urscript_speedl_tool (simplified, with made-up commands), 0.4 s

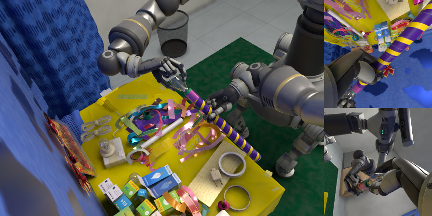R -15 536 531, 65 57 -50, 75 -59 30, 28, tips 12 17 105, 20 58 105, 5 57 106, -8 34 52, -18 33 47. L 65 607 451, -59 -30 -75, 60 -78 -16, 0, tips 12 -32 103, 19 -45 104, 5 -42 103, -8 -37 47, -18 -35 43. Camera 879, -9 77 63, 99 11 0

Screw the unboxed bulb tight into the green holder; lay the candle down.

right: speedl(in_tool([0.000, -0.001, 0.002, 0.00, 0.01, 1.83]), a=5)
right: rq_move(214)
right: set_thumb([0.000, 0.000, 0.000])
right: set_index([0.000, 0.000, 0.000])
right: set_middle([0.000, 0.000, 0.000])
right: set_ring([0.000, 0.000, -0.006])
right: set_little([0.000, 0.003, -0.006])
left: speedl(in_tool([0.000, 0.000, 0.000, 0.00, 0.00, 0.00]), a=5)
left: rq_move(255)
left: set_thumb([0.000, 0.000, 0.000])
left: set_index([0.000, 0.000, 0.000])
left: set_middle([0.000, 0.000, 0.000])
left: set_ring([0.000, 0.000, 0.000])
left: set_little([0.000, 0.000, 0.000])
